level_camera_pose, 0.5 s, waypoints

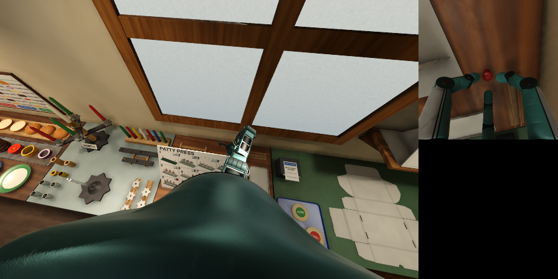R 145 835 369, 1 100 6, 81 -4 59, 36, tips 0 -27 152, 23 13 152, -23 13 152. Base. Camera 887, 0 86 51, 100 0 0
R536709342501600506581496559036t500500500i500500500m500500500 B500500500

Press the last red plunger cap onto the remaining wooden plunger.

R536717342t500501500
